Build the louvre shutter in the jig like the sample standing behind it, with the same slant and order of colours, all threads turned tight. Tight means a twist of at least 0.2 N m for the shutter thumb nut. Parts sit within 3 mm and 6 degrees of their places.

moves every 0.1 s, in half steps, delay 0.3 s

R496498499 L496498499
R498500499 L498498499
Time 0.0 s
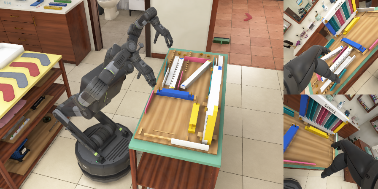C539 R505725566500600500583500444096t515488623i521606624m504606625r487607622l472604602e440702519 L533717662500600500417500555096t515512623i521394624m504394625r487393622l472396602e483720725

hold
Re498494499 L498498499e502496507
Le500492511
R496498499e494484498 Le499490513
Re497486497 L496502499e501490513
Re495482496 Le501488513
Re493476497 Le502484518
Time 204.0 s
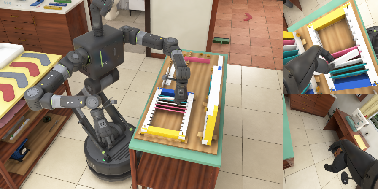C539 R454757479500600500546500411050t515514624i524579626m506580626r490540566l479539559e363707508 L549759561499577563504437577002t515464624i523447626m507446625r490457555l478458550e545703629

L457530445507518498500
L476536474
L495530496
L503516503500500500500
hold
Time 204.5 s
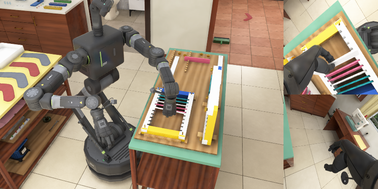C539 R454757478500600500546500411050t515514624i524579626m506580626r490540566l479539559e363707508 L535765542512571570518429568002t515464624i523447626m507446625r490457555l478458550e521705601

hold
hold
hold
hold
Lt502486496i498511496
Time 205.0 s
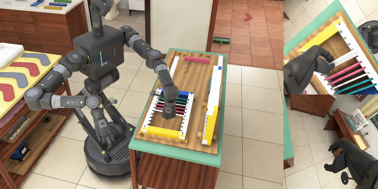C539 R454757479500600500546500411050t515514624i524579626m506580626r490540566l479539559e363707508 L535768542513570570518429568002t515464624i523447626m507446625r490457556l478458550e517707598

hold
hold
Lt503484495i497509496
hold
hold
L498498506
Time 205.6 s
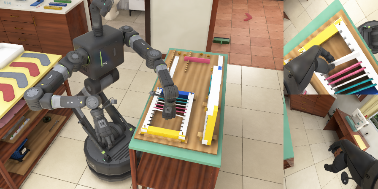C539 R454757479500600500546500411050t515514624i524579626m506580626r490540566l479539559e363707508 L535768542513570570518429568002t514464625i524448626m507446625r490457556l478458550e517707598

L499498508
hold
hold
hold
L499502504499496497500
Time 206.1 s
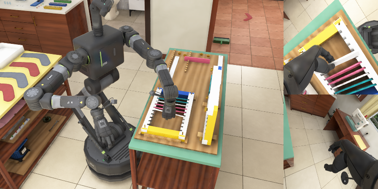C539 R454757479500600500546500411050t515514624i524579626m506580626r490540566l479539559e363707508 L535768542513570570518429568002t515464625i523448626m507446625r490457555l478458550e518707599

L500506506498492495500
L503512510498490493500
L506514513498492493500
L503514514498494495500
L505510515
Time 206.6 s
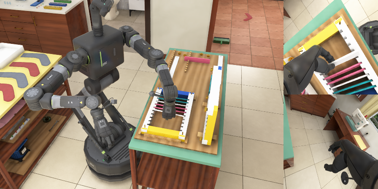C539 R454757479500600500546500411050t515514624i524579626m506580626r490540566l479539559e363707508 L535769543512571570514429569002t515464625i523448626m507446625r490457556l478458550e520708600

L507506511
L508504507500502500500
L504502506499502497500e502494501
L501504509499504497500
L500502511499504497500
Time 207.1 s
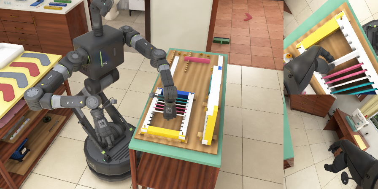C539 R454757479500600500546500411050t515514624i524579626m506580626r490540566l479539559e363707508 L537773545512571570510430570002t515464625i523448626m507446625r490457556l478458550e524710604

L499506513499504497500
L501510515
L501516520499502497500
L503522525499502497500
L504524529
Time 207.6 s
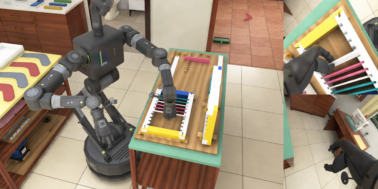C539 R454757479500600500546500411050t515514624i524579626m506580626r490540566l479539559e363707508 L537774547515571569510430570002t515464625i523448626m507446625r490457556l478458550e526709606

L504524529
L503520525500502500500
L503512516
hold
hold
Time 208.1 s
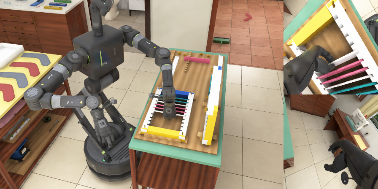C539 R454757479500600500546500411050t515514624i524579626m506580626r490540566l479539559e363707508 L538780553517571568510430571002t514464625i523448625m507446625r490457556l478458550e531712612

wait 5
Lt504485495i498510496
L500498500
hold
hold
hold
Lt502492498i499505499m499503499
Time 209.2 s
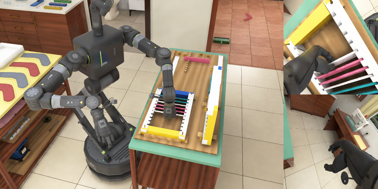C539 R454757479500600500546500411050t515514624i524579626m506580626r490540566l479539559e363707508 L539781554518571568511430570002t515464625i524448625m507446625r490457556l478458550e532713613

Lt500499500i500499500m500500501
Lt500501500m500499500
Lt500501499i500498499m500498499
Lt500501499i500498499m500497499
Lt500502500i500497500m500497500
Lt501505500i500491500m500494500r500502504l501501503
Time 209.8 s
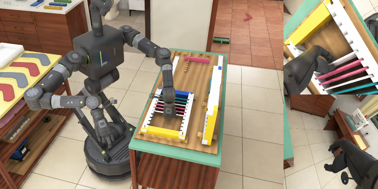C539 R454757479500600500546500411050t515514624i524579626m506580626r490540566l479539559e363707508 L539781553518571568511430570005t515467625i524447626m506445626r490457555l478458550e532713613

Lt501504500m500495500l500501503
Lt500501500r500502507l501502506
Lt500498500r500500504l500501503
L500490496r500500503
L496478483r500500502l500500502
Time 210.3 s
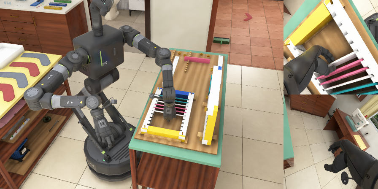C539 R454757479500600500546500411050t515514624i524579626m506580626r490540566l479539559e363707508 L539781553518571568511430570017t515471625i524439625m506439625r490459559l478459553e532713613

L490464470r500500502
L487456467r500500502
L491446473r500500502l501500502
L497442486498498499500
L506444507494490500500r500501501
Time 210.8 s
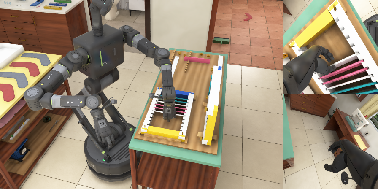C539 R454757479500600500546500411050t515514624i524579626m506580626r490540566l479539559e363707508 L538777549518571568511430570016t515469625i524437625m506438625r490459564l478460558e530712610

L522456532489480502500l500501501e551474547
L535468550483470504500e568480575
L540478558481466506500
L537482559479464505500
L537482559479464505500
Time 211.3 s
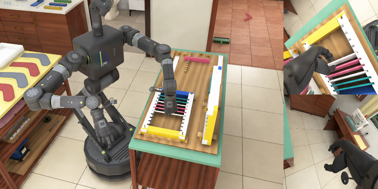C539 R454757479500600500546500411050t515514624i524579626m506580626r490540566l479539559e363707508 L539765549512575566505434575016t515469625i524437625m506438625r490460566l479461560e532705611

L538484557480464503500
L538484557478464500500
L538486557479464499500
L542486559479462499500e525496597
L545488558480464497500
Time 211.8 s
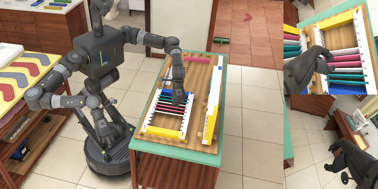C539 R454757479500600500546500411050t515514624i524579626m506580626r490540566l479539559e363707508 L548761563491585551482448583016t515469625i524437625m506438625r490460566l478461560e547704634

L547490556480464497500
L550494555481464495500
L553494557481464493500
L557496554482464491500
L557500552480464490500
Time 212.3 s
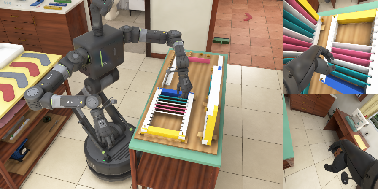C539 R454757479500600500546500411050t515514624i524579626m506580626r490540566l479539559e363707508 L559759576480593530454464581016t515469625i524437625m506438625r490460566l478461560e553704658

L560502551481464488500
L562502551483464489500e491498563
L566504551483464487500
L570504548484464485500
L571508548485464484500
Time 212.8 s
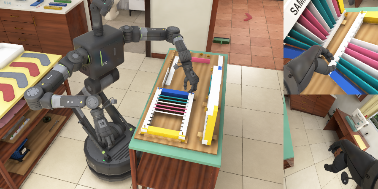C539 R454757479500600500546500411050t515514624i524579626m506580626r490540566l479539559e363707508 L573759587482598508428482567016t515469625i524437625m506438625r490460566l478461560e552706677

L572510547487464484500
L575512545487464484500
L576512542487464482500
L578514542490464481500
L579514541491464479500e497510503
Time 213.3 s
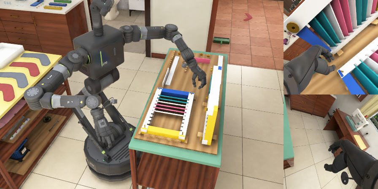C539 R454757479500600500546500411050t515514624i524579626m506580626r490540566l479539559e363707508 L591761598495599491410499543016t515469625i524437625m506438625r490460566l478461560e550707689

L577512540491464479500e498510499
L571512538492466482500e500510494
L560512533495472485500
L546508524496478488500
L527504514499486491500
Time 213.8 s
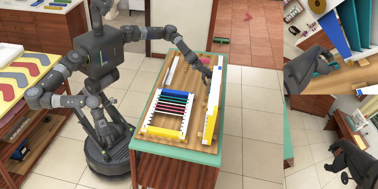C539 R454757479500600500546500411050t515514624i524579626m506580626r490540566l479539559e363707508 L612765608515598484402517513016t515469625i524437625m506438625r490460566l478461560e548710691

L511500506
L501498503
hold
hold
hold
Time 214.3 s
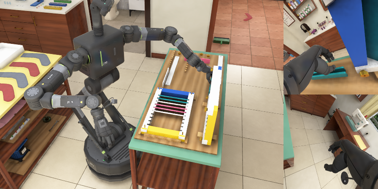C539 R454757479500600500546500411050t515514624i524579626m506580626r490540566l479539559e363707508 L621767613524596485403524499016t515469625i524437625m506438625r490460566l478461560e549712689

hold
L498498499
hold
hold
L497498501 B502496500
B507487501
B512477501
B513474501
B508483500
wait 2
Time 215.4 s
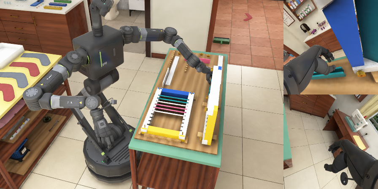C539 R454756475500600499546499411050t515514624i524579626m506580626r490540566l479539559e362707502 L619767609524596484403524499016t515469625i524437625m506438625r490460566l478461560e547712684

hold
hold
L497496490500500500500
hold
hold
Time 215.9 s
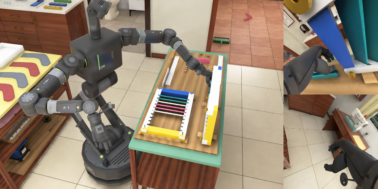C539 R452756470500600499546499411050t515514624i524579626m506580626r490540566l479539559e361707498 L618767604524596485403524499016t515469625i524437625m506438625r490460566l478461560e546712680

hold
hold
L499504504t500503499i500497500m500496500
L499512502t500509499i500491500m500491500
L499516502t500509500i500491500m500490500
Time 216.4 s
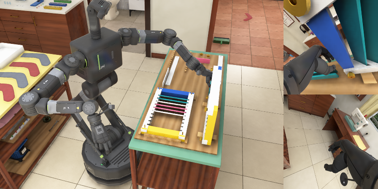C539 R452757469500600500546500411050t515514624i524579626m506580626r490540566l479539559e361707498 L618767603524596485403524499016t515469625i524437625m506438625r490460566l478461560e546712680

L499516502
L499514502
L499514502
L499518502t500501500
L499520502
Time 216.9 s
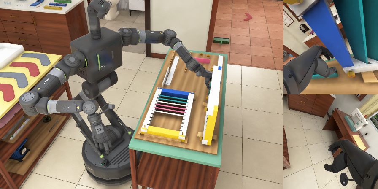C539 R452757469500600500546500411050t515514624i524579626m506580626r490540566l479539559e361707498 L618770603524596485403524499034t515477624i524429625m506428625r490460566l478461560e546713679

L499526502
L499528502
L499532502
L499530502
L500518500
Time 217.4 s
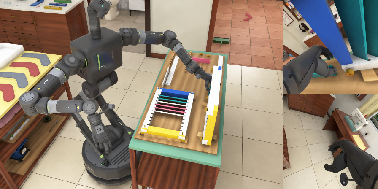C539 R452757469500600500546500411050t515514624i524579626m506580626r490540566l479539559e361707498 L618775603524596485403524499036t515479624i524428625m506427625r490460566l478461560e546715679

L499506502
hold
hold
hold
hold
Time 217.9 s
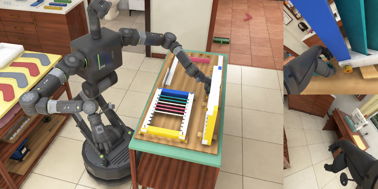C539 R452757469500600500546500411050t515514624i524579626m506580626r490540566l479539559e361707498 L618781603524596485403524499036t515479624i524428625m506427625r490460566l478461560e546718677

hold
L502498507
L504498512
L506498524
L508498531
L509498538
L510498540
L512498543
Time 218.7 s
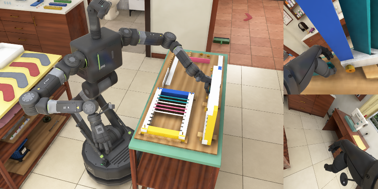C539 R452757469500600500546500411050t515514624i524579626m506580626r490540566l479539559e361707498 L619781606524596485403524499036t515479624i524428625m506427625r490460566l478461560e545718679

L512498543e495486524
L512498543
L512496543
L512496543
L511498545
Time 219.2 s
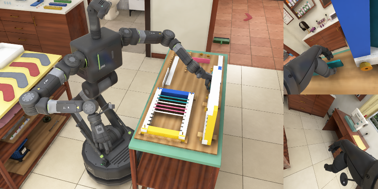C539 R452757469500600500546500411050t515514624i524579626m506580626r490540566l479539559e361707498 L622781615524596485403524499036t515479624i524428625m506427625r490460566l478461560e544716685

L510498542
L512498543
L512498541
L512498543
L509498540
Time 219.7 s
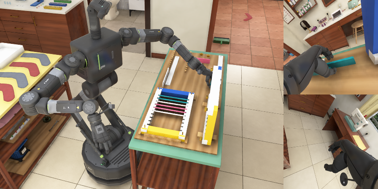C539 R452757469500600500546500411050t515514624i524579626m506580626r490540566l479539559e361707498 L625781626524596485403524499036t515479624i524428625m506427625r490460566l478461560e542714691

L509498538
L504494519
L499488502
L498472493
L499458497
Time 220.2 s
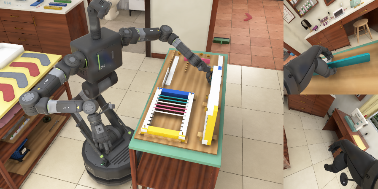C539 R452757469500600500546500411050t515514624i524579626m506580626r490540566l479539559e361707498 L627781636524596485403524499036t515479624i524428625m506427625r490460566l478461560e540712695

L498454499
L498462499
L498476499
hold
L500496500
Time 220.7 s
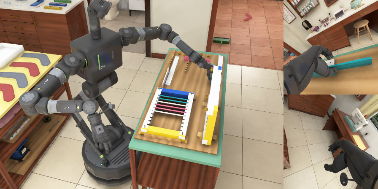C539 R452757469500600500546500411050t515514624i524579626m506580626r490540566l479539559e361707498 L628774636524596485403524499036t515479624i524428625m506427625r490460566l478461560e539710697

hold
hold
hold
hold
L499482504t500497500i500502500m500502500
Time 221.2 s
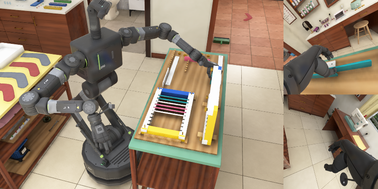C539 R452757469500600500546500411050t515514624i524579626m506580626r490540566l479539559e361707498 L628771636524596485403524499036t515479624i524428625m506427625r490460566l478461560e539709698

L499464513501504503500t500495500i500504500m500505500
L505458536507510509500t500495500
L507464560511518515500t500496500i500504500m500505500
L511478579514522518500i500501500m500501500
L509492583516526519500t501489497i499505499m500505498r500499498l501499498
L509506578516526519500t500499500i500499500m500501500r500499500l501500500
L507510571515522516500t500493498i500503499m500504499r500500499l500500499
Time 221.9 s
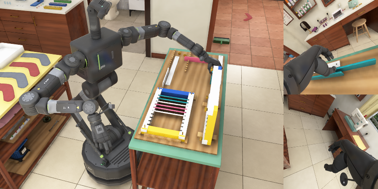C539 R452757469500600500546500411050t515514624i524579626m506580626r490540566l479539559e361707498 L628765643518598487402519506026t515474624i524432625m506432625r490460566l478461560e537705701

L505512553513516511500t499505501i500499501m500499501r500500501l500500501e504494495
L502510535510512508500t500499500m500501500
L500504517t500505501m500498501r500500501
Lt500503501
hold
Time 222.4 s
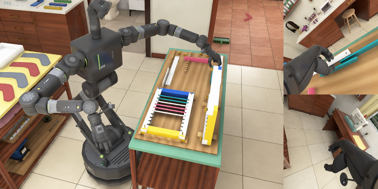C539 R452757469500600500546500411050t515514624i524579626m506580626r490540566l479539559e361707498 L630766662502600498403502525017t515467623i524435624m506436624r490460565l479461559e536704702

hold
hold
hold
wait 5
L499516497
L500534496500502500500
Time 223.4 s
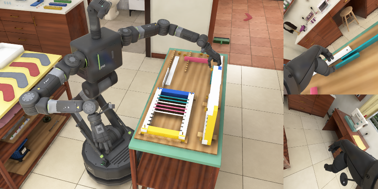C539 R452757469500600500546500411050t515514624i524579626m506580626r490540566l479539559e361707498 L630767664500600500404500528023t515472624i523434625m506434625r490460566l479461560e537703702

L500548496
L499548497
L498542499
L498532499
L498518499
